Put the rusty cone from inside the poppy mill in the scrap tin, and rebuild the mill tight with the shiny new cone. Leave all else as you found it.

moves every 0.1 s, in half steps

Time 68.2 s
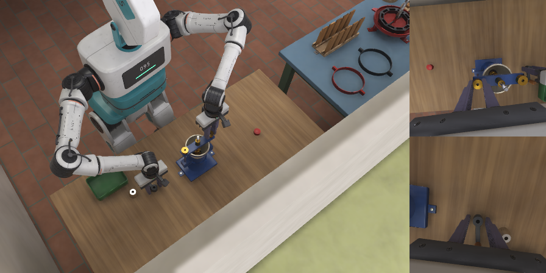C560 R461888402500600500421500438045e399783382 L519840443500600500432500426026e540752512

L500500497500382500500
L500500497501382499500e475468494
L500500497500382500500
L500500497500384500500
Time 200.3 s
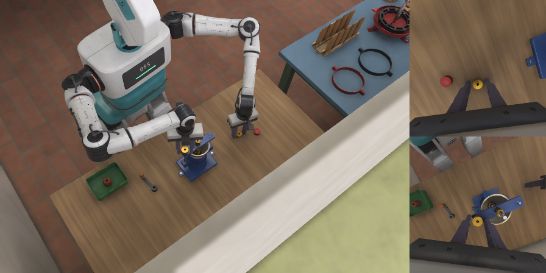C560 R494840423500600500598500521039e426770391 L556888471500600500408500461044e557783536

R500500500500384500500
R500500500500382500500
R500500500500382500500
R500500500500382500500e501508499
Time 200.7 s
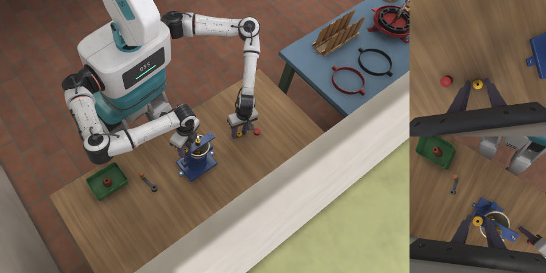C560 R494840423500600500544500590039e426773390 L556888471500600500408500461044e557783536

R500500500500392500461
R500500500500434500500
R500502500500476500500
hold
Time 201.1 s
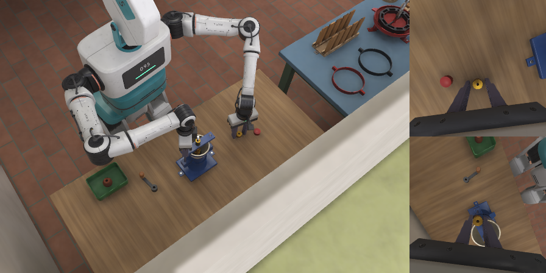C560 R494840423500600501493499600027e426774390 L556888471500600500408500461044e557783536

R500500500500508500500
R500502500500550500500
R500502500500596500500
R500502500500614500500
